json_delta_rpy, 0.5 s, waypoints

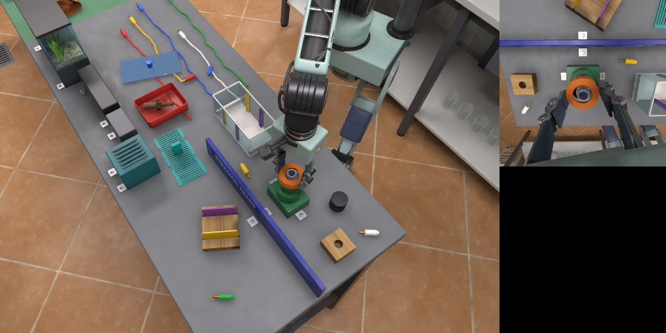R 594 132 141, -1 0 -100, -12 -99 0, 57. Base. Camera 1028 313 963, -41 -29 -86, -56 83 -1

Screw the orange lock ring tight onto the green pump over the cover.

{"arm": {"position": {"x": -1.0, "y": -1.1, "z": -3.3}, "grip": 0.34}}
